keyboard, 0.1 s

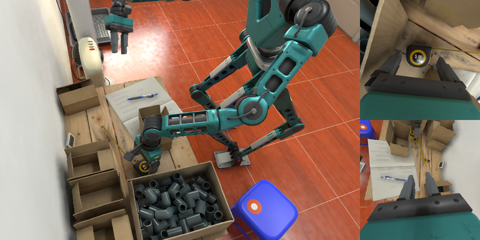R -179 667 800, 3 67 -74, -76 -46 -45, 30. L -57 858 417, -15 98 -10, -59 -1 81, 90. Camera 918, 7 81 58, 100 -9 0

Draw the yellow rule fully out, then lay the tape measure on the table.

L> d2 r17 w1
